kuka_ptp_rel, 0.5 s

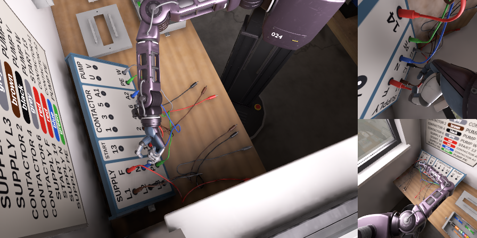R joints 76 62 -99 83 28 1 -62, 651 -317 187, 99 -15 -2, 11 81 -57, 11, tips 14 23 90, 15 56 91, 5 37 62, -9 34 55, -18 33 50. Torso joints 746. Base. Camera 750 -201 958, -33 -7 -94, -32 95 4

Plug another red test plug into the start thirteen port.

PTP_REL {A1 -17.66, A2 -2.36, A3 23.78, A4 15.16, A5 -0.64, A6 -23.39, A7 16.53}
GRIP(11.1)
